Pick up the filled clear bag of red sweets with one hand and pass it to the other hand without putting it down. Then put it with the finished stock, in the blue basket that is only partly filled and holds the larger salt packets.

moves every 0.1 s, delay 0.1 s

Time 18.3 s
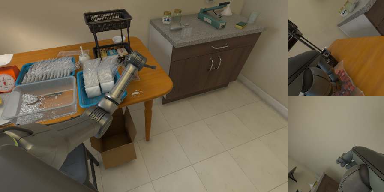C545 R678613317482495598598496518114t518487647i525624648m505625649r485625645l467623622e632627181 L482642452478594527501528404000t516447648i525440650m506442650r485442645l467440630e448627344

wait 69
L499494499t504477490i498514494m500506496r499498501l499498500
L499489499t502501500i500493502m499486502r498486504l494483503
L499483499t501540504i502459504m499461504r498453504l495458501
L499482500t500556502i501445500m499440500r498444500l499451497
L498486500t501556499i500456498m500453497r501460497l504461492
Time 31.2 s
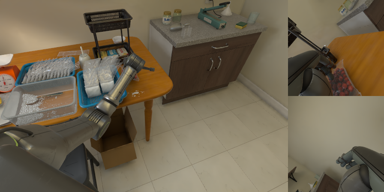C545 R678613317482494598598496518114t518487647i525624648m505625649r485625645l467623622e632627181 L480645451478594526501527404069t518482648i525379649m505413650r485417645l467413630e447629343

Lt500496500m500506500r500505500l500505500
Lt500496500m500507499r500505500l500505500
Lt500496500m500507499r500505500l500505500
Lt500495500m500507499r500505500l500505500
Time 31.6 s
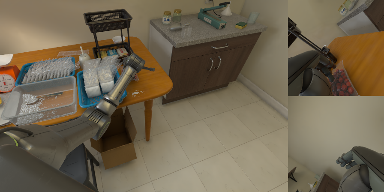C545 R678613317482494598598496518114t518487647i525624648m505625649r485625645l467623622e632627181 L480645451478594526501527404064t518479648i525379649m505417650r485422645l467419630e447629343

Lt500495500m500507500r500505500l500506500
Lt500494499m500507499r500505500l500506500
Lt500494500m500504499r500505500l500506500
L499501499500500500500t500494500m500502499r500505500l500506500
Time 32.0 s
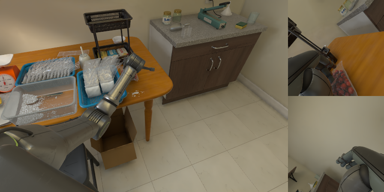C545 R678613317482494598598496518114t518487647i525624648m505625649r485625645l467623622e632627182 L480645451478594526500527404058t518476648i525379649m504422650r485428645l467427630e447628343

Lr500505500l500506500
Lt499493500r500506500l500506500
Lt499492499r500506500l501506500
Lt499491499r500507499l501506500
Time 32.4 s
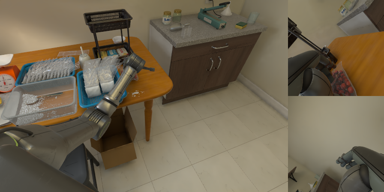C545 R678613317482494598598496518114t518487647i525624648m505625649r485625645l467623622e632627182 L480645451478594527500527404056t518474649i525379649m504421650r485433645l467434630e447629343

Lt500491498i500502501m501505499r500479500l498484502
Lt501482495i500508502m501508497r501472499l500467500
Lt502473492i500514503m501511496l501470499
Lt502474492i500512503
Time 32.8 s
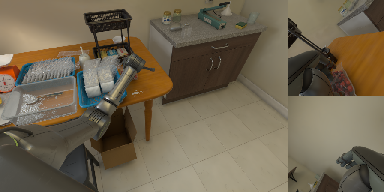C545 R678613317482494598598496518114t518487647i525624648m505625649r485625645l467623622e632627182 L480645451477594527500527404045t519465647i525384651m504421650r485414645l466413632e447629343

Li500508501
Lt500487495i500505500m501511496
Lr500501500l500501500
hold
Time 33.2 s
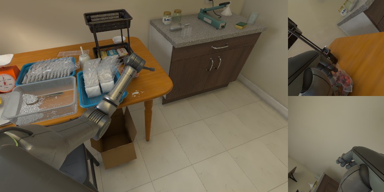C545 R678613317482494598598496518114t518487647i525624648m505625649r485625645l467623622e632627182 L480644451477594527500528404025t521450643i525395652m504422650r485407645l467405630e447629343

Lm501512497
hold
hold
Li500501500
Lr500501500l500501500
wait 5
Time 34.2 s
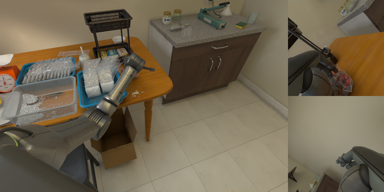C545 R678613317482494598598496518114t518487647i525624648m505625649r485625645l467623622e632627182 L480644451477594527500528404023t521450643i525396652m505423650r485409645l467406630e447629343

hold
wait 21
R503499507498501498500 L507502495
R508500516495503496500 L516501491499499499500
R513501528491505493500 L526500486500498498500t499492497
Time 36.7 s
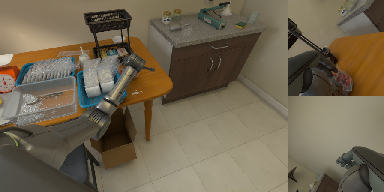C545 R678613318482495598598495518114t518487647i525624648m505625649r485625645l467623622e632628184 L480644451477594527500528404023t521450643i525396652m505423650r485409645l467406630e448629343

R517502536488507492500 L532500484500497498500
R520503544485508490500 L537500480500497498500
R522503551482509488500 L543499477501495497500t499492497i500501500m500512496
R521503557480508487500 L548500475501494496500
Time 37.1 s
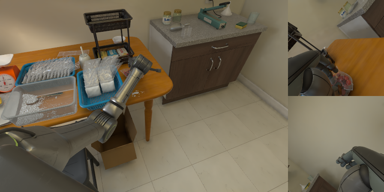C545 R684615329489508599599489512114t518487647i525624648m505625649r485625645l467623622e634630198 L490644446478594527503529404022t521449643i525396652m505423650r485409645l467406630e457631339

R516504562479506486500 L553500473502493496500t499492497r500501500l500501500
R507505565478503487500 L555501472502492495500t499492497
R496507566477499487500 L556501471502492495500
R486507566477495488500 L552501472502492495500t499492497i500501500
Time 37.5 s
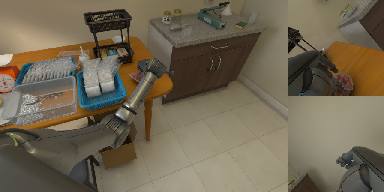C545 R690618348497530595597477510114t518487647i525624648m505625649r485625645l467623622e633630220 L506643438480594528511531406020t521448643i525397652m504424650r486410645l467407630e472631333

R478508565477491489500 L546501475501493496500l500501500
R473508564477489490500 L539502479501495497500r500501500
R470508563478488490500 L534503482500496498500m502512496
R466506561479487490500 L530504484500497498500
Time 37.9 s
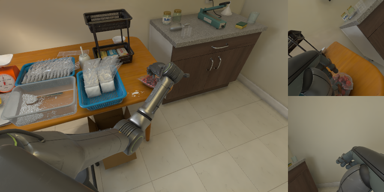C545 R684622367494552585593471524114t518487647i525624648m505625649r485625645l467623622e630627242 L520643431481594529519532407019t521447643i525398652m504424650r486410645l467408630e484630327

R461504558481485490500 L527504485500497498500t499492497
R456501553483483490500 L521504487
R452499548485481490500 L513503491
R449496544487479490500 Li500501499l500501500
